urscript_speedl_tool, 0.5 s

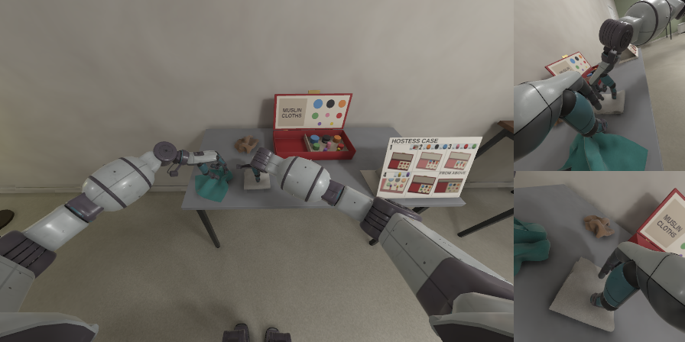R 5 697 603, 1 100 0, 1 0 100, 24, tips 21 27 153, 22 89 155, 9 54 93. L -172 611 535, 39 92 2, -81 35 -47, 13, tips 22 -34 153, 23 -82 155, 9 -55 93. Base. Head 0 48. Camera 732, 0 74 67, 100 0 0

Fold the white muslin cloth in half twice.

speedl(in_tool([0.000, 0.001, 0.014, 0.00, 0.00, 0.00]), a=5) # right
rq_move(202) # right
set_thumb([0.000, 0.000, 0.000]) # right
set_index([0.000, 0.000, 0.000]) # right
set_middle([0.000, 0.000, 0.000]) # right
speedl(in_tool([0.000, 0.000, 0.000, 0.00, 0.00, 0.00]), a=5) # left
rq_move(225) # left
set_thumb([0.000, 0.000, 0.000]) # left
set_index([0.000, 0.000, 0.000]) # left
set_middle([0.000, 0.000, 0.000]) # left
set_base([0.000, 0.000, 0.000])
set_head([0.00, 0.00])
